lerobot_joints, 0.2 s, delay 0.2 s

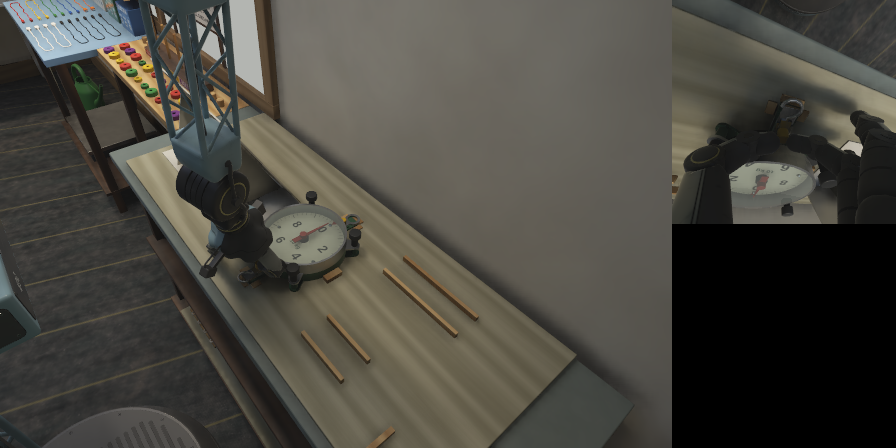R joints 15 43 7 140 -26 -17 -91, 522 -15 45, 26 16 -95, -29 95 8, 7, tips 0 -17 159, 30 95 176, 0 13 161, -30 95 176. Torso joints 633. Camera 268 -573 722, 46 56 -69, 78 -63 1
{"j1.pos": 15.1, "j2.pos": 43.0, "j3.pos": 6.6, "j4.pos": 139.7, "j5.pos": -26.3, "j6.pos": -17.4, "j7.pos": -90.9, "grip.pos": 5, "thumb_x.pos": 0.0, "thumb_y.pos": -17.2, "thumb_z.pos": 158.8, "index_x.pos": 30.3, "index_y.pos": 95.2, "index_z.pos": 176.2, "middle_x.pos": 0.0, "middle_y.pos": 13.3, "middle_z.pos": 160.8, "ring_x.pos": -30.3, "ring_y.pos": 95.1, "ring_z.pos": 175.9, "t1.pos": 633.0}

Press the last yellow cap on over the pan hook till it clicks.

{"j1.pos": 14.8, "j2.pos": 43.4, "j3.pos": 6.4, "j4.pos": 139.5, "j5.pos": -26.2, "j6.pos": -17.7, "j7.pos": -91.0, "grip.pos": 0, "thumb_x.pos": 0.0, "thumb_y.pos": -1.2, "thumb_z.pos": 147.8, "index_x.pos": 30.3, "index_y.pos": 95.5, "index_z.pos": 176.0, "middle_x.pos": 0.0, "middle_y.pos": -11.2, "middle_z.pos": 144.3, "ring_x.pos": -30.3, "ring_y.pos": 95.3, "ring_z.pos": 175.8, "t1.pos": 633.0}
